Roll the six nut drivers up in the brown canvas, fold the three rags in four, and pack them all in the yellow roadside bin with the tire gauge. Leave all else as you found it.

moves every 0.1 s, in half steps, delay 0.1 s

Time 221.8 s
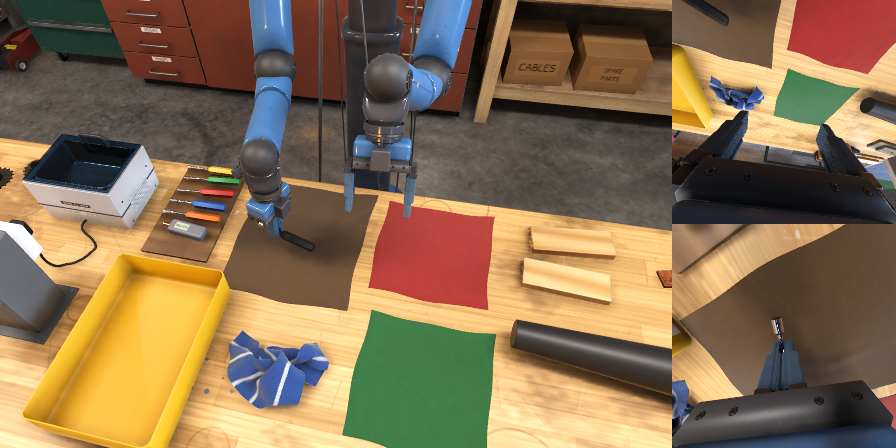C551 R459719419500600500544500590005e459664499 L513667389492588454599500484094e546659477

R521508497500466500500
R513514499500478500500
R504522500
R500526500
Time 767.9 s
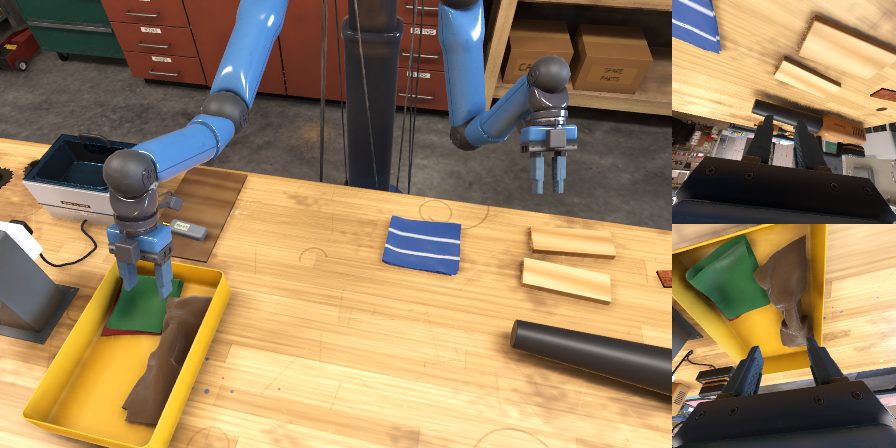C551 R408687363490593464597501475060e435660456 L602684414501571429600500502030e580710493

Re501478508 L500464500e497462503
R501498502e501478508 L500468500e496464506
Re502482505 L500474500e497470503
R500498500e502486504 L499478503e500478500
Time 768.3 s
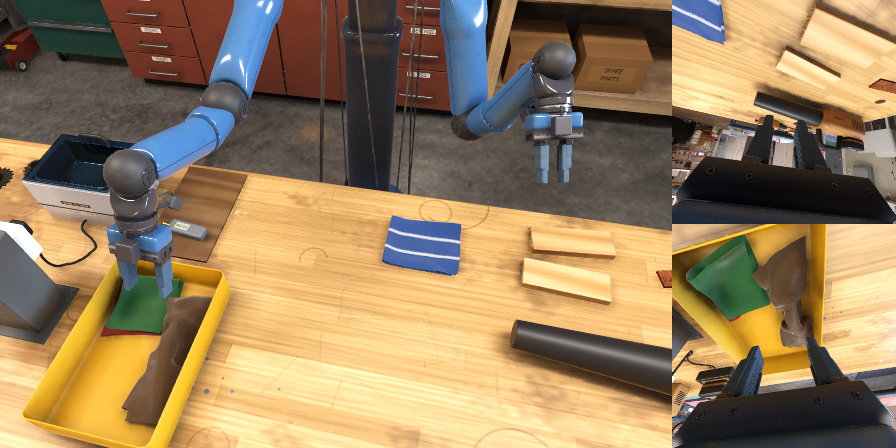C551 R408687363490593464597501475060e436656457 L602677414501571429600500502030e580702494

R500498500e501490502 L501482502e501484497
Re501492502 L500488500e501488497
hold
hold
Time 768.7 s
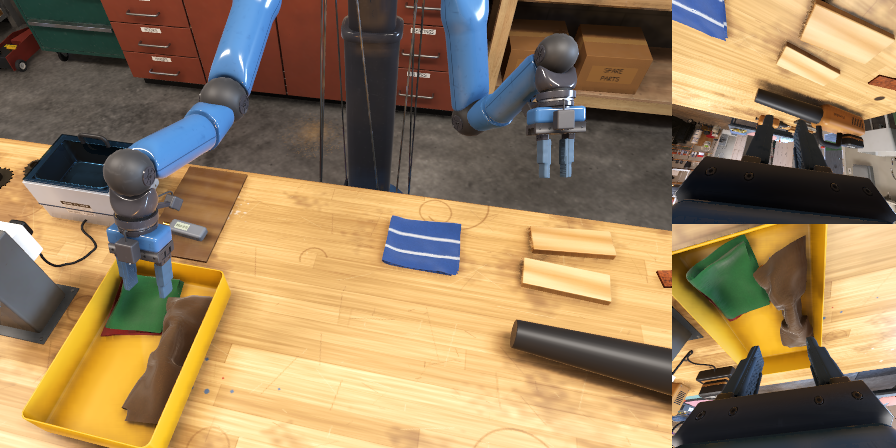C551 R408687363490593464597501475060e436654458 L602674414501571429600500502030e580699494

hold
hold
R537504525505500498497
R574508548512500497496
R587512558514500498500
